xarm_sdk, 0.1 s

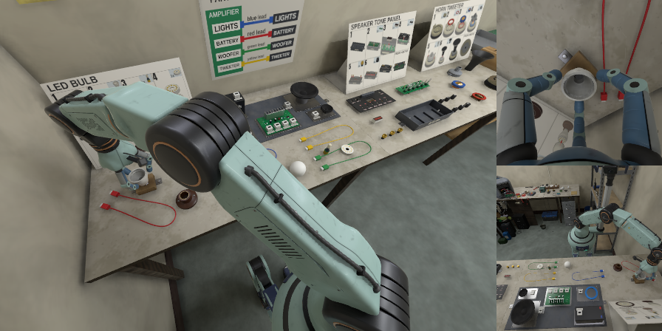R 479 393 73, 0 0 -100, -28 96 0, 61, tips 0 -38 147, 33 19 147, -34 19 147. Base. Head -23 56. Camera 49 182 587, 52 -22 -83, -39 -92 0
arm.set_servo_cartesian([479.2, 393.4, 73.2, -179.9, -0.2, -164.0])
arm.set_gripper_position(364)
arm.move_thumb(0.0, -38.3, 146.5)
arm.move_index(33.2, 19.1, 147.0)
arm.move_middle(-33.6, 19.3, 147.1)
base.move(0.0, 0.0, 0.0)
head.move(-23.0, 55.6)

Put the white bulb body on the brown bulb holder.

arm.set_servo_cartesian([479.2, 393.4, 73.4, -179.9, -0.2, -164.0])
arm.set_gripper_position(310)
arm.move_thumb(0.0, -33.3, 146.5)
arm.move_index(28.2, 16.1, 147.0)
arm.move_middle(-28.6, 16.3, 147.1)
head.move(-22.9, 55.6)
